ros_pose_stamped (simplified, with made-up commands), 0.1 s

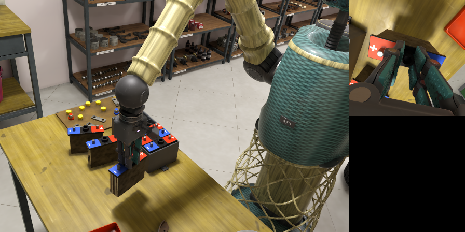R 770 -220 172, 0 -1 -100, 99 11 0, 19. Base. Camera 1235 328 835, -63 -53 -57, -70 71 11
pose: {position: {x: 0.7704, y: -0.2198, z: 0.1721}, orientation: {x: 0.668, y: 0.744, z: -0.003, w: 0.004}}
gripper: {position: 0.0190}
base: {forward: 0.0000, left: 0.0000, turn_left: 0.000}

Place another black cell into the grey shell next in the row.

pose: {position: {x: 0.7643, y: -0.2242, z: 0.1930}, orientation: {x: 0.606, y: 0.796, z: -0.001, w: 0.002}}
gripper: {position: 0.0002}
base: {forward: 0.0001, left: 0.0000, turn_left: 0.000}
